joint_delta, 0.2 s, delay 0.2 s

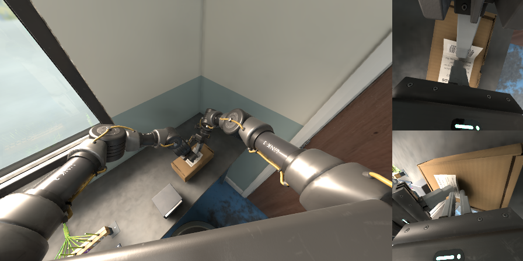R joints 72 -4 -146 28 -28 68 -61, 557 -86 106, -43 39 -81, 47 -67 -58, 12. L joints 69 1 -111 70 -41 -18 99, 533 -53 89, 22 -31 -93, -82 -57 0, 0. Torso joints 924. Base. Head -9 49. Camera 125 -11 816, 64 -10 -76, -15 -99 0

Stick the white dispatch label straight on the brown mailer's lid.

R554527504541471508501519 L505500505506492499505500
